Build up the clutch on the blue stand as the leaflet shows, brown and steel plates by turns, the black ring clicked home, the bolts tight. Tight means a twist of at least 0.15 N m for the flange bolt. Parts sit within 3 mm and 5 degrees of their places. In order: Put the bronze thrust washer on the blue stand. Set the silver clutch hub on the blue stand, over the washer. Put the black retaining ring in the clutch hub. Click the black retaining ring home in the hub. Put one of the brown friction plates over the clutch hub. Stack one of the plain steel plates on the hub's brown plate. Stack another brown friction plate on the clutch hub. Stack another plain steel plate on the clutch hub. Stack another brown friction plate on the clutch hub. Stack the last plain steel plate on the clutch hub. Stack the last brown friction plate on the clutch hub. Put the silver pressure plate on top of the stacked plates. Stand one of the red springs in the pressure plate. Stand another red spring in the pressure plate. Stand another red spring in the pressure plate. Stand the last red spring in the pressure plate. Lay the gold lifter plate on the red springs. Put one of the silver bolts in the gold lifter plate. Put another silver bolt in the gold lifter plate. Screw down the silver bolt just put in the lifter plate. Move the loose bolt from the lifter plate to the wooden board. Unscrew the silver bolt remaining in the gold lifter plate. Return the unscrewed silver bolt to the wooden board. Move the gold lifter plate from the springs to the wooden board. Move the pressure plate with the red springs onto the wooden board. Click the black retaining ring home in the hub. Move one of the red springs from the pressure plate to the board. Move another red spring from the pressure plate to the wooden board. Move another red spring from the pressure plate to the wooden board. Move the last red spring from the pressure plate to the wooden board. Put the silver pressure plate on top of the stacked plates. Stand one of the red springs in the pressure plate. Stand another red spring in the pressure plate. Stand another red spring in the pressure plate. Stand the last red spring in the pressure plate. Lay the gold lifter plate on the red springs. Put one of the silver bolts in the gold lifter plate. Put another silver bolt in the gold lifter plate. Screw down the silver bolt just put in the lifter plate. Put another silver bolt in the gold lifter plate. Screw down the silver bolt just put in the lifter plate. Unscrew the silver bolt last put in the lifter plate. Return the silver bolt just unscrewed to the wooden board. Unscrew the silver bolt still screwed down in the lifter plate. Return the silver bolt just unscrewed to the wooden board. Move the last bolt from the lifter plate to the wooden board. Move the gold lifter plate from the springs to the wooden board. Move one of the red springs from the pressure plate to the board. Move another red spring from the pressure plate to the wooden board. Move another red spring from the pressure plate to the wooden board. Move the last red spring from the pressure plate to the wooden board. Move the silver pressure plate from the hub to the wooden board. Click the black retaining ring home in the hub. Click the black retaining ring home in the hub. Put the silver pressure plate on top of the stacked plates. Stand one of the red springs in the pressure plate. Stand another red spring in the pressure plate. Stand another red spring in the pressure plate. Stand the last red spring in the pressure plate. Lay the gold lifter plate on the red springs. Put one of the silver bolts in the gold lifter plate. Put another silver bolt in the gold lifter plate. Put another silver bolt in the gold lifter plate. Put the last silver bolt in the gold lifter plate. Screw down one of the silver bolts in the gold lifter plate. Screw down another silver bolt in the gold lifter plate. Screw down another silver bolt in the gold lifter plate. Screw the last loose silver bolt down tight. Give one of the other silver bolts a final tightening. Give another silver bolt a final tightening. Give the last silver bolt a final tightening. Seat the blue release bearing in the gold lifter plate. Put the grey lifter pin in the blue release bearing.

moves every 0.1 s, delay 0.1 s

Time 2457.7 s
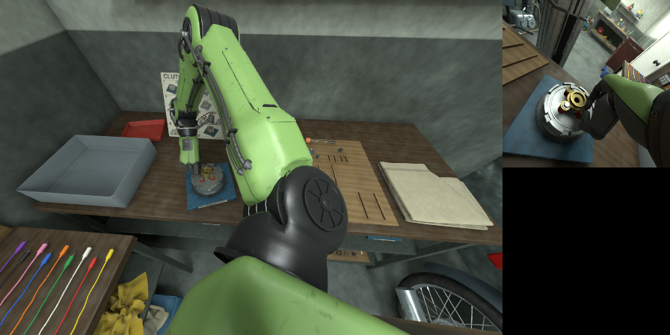C552 R453630347500600499505498400000t518535606i519556608m507544569r490540561e484527346 E434552

R500500500501507500500
R500500501502514500500t500506497i501493496m500500497r500501497
R500500501502517501500t499504498i500495497m500500497
R500500501502517501500t500505498
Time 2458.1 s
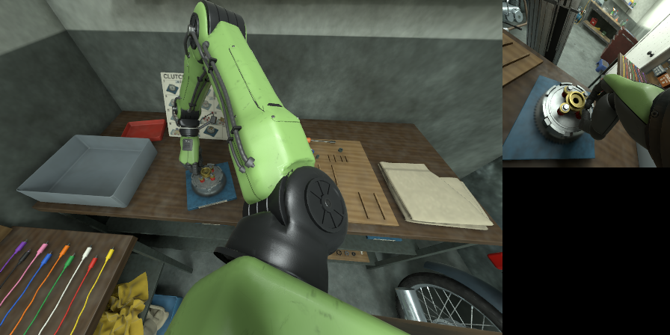C552 R453630347500600501491501400000t518535606i519555608m507544565r490541558e488526347 E434552

R500500501501517500500i501493496m500501498r500501499
R500500501500517500500t501506497
R500500501499517501500t501507496i502492495r500501499
R500500501499517501500t500506497i501492496r500501499
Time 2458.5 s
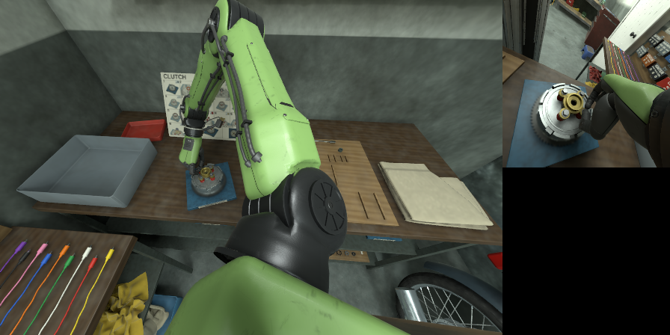C552 R453630347500600502467502406000t518535606i519556608m507545563r490542556e496525349 E434552

R500500501498517500500t500507496i501492495
R500500501497517500500i501491495
R500500502497517500500t500506497i501492496
R500500502496517500500i502492495
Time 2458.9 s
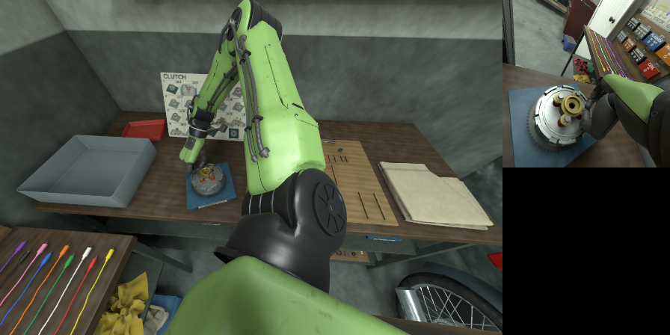C552 R453630347500600499443499418000t518535606i519556608m507545563r490543556e505527352 E434552

R500500502496517499500t500507497i502491495
R500500502495517499500t500507496
R500500501494516499500
R501501501494515499500t500505497i501493496
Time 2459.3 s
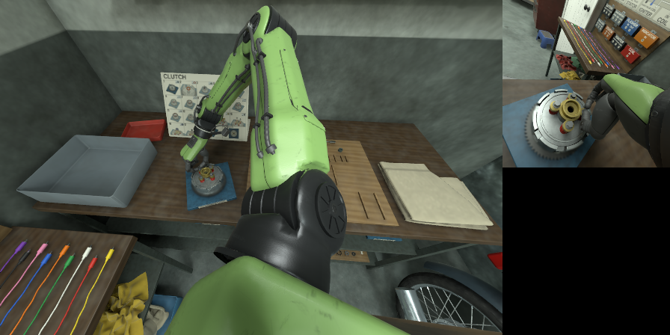C552 R453630348500600491424494435000t518535606i519555609m507545563r490543556e512529353 E434552

R501501501496510499500t500502499i500498499
Rt500499500i500501500
Rt500497500i500502500
Rt500495502i500504500
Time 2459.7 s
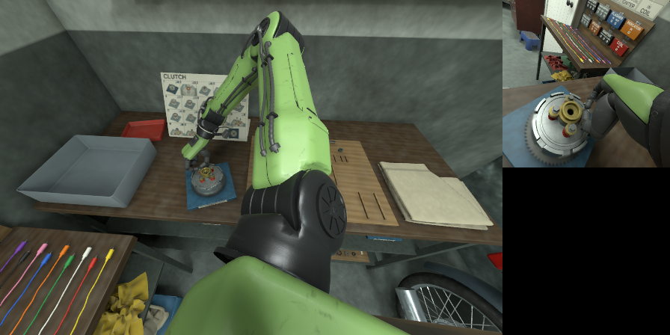C552 R453630348500599487417492444000t518535606i519556609m507545563r490543556e517531354 E434552

R500500500t500497500
Rt500499500i500503500
Rt500501499i499503499m500499505r500498504
Rt500501500m500499506r500497506
Rm500500506r500498508
